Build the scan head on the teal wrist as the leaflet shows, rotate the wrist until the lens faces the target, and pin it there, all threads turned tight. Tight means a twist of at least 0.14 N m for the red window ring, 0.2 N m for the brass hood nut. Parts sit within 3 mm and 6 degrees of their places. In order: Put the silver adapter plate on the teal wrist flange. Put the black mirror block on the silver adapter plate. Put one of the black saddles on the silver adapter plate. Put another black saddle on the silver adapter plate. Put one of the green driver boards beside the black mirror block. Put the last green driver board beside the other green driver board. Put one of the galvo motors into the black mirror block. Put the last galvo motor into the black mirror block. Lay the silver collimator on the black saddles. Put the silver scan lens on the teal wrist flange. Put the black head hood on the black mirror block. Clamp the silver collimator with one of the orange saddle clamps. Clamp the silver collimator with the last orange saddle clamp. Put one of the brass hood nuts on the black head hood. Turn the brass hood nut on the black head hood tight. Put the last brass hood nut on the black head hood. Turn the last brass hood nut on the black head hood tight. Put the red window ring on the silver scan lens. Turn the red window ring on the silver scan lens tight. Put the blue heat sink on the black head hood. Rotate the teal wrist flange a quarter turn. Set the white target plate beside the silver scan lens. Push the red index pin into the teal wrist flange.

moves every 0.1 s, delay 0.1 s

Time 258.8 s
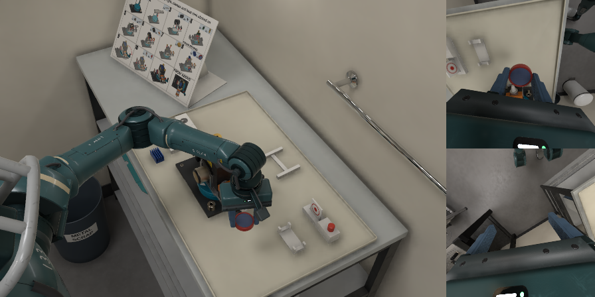C546 R494700297500600500493500600110e461655231 L514744420501600501401501486046e451704459

L498496502499499498500
L495493504497497495500
L490494507493492489500
L487497511489486484500
L485499513485480483500
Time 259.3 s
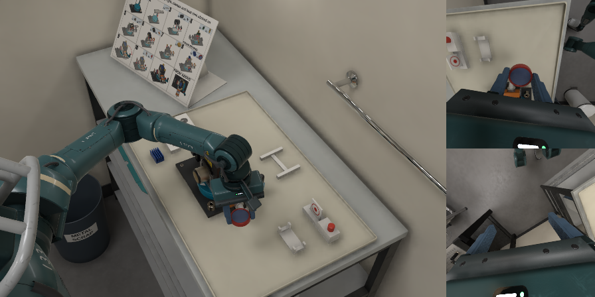C546 R494700297499600500493500600110e461655231 L510742423517598492405515473046e438703466

L484500512482477484500
L485500511480475487500
L486500511478475489500
L487500510477474490500
L488500510477474492500
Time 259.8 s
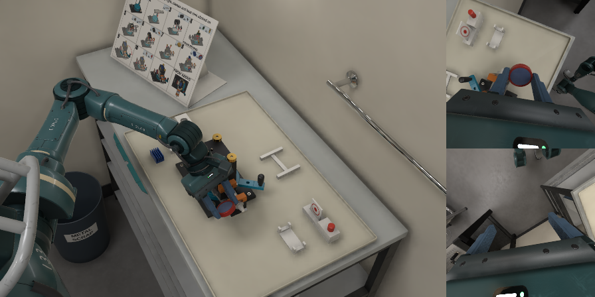C546 R494700297499600500493500600110e461655231 L502742429549583473434515427046e406691474

L489501510476474493500
L490501510476474493500
L490500510475475494500
L490500510474476494500e476486494
L490500511474475493500e480490494
